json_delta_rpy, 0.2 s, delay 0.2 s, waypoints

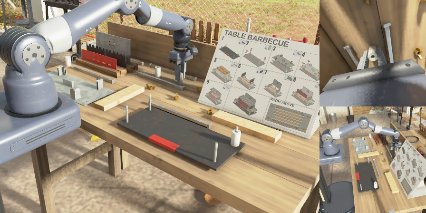R 718 -68 32, 0 0 -100, -100 1 0, 24. Base. Camera -414 -871 582, 70 56 -45, 63 -77 2

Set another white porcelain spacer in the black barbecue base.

{"arm": {"position": {"x": -28.4, "y": -8.9, "z": 37.0}, "rotation": {"roll": -0.3, "pitch": -0.2, "yaw": 0.1}, "grip": 0.00}, "base": {"forward": 0.3, "left": 0.6, "turn_left": 0.0}}
